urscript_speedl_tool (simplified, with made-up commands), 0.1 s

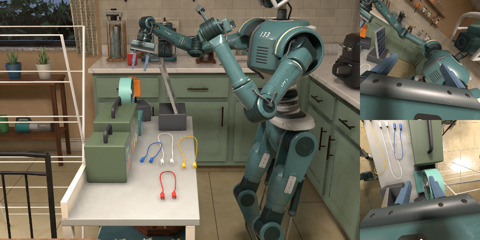R -193 358 1862, -19 94 -28, -97 -22 -8, 45. L 137 159 1516, 19 13 97, 92 -38 -13, 110. Base. Camera 1494, 0 31 95, 100 0 0

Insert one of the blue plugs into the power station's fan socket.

right: speedl(in_tool([0.000, 0.000, 0.000, 0.00, 0.00, 0.00]), a=5)
right: rq_move(150)
left: speedl(in_tool([0.000, 0.000, 0.000, 0.00, 0.00, 0.00]), a=5)
left: rq_move(0)
set_base([0.032, 0.176, -0.11])
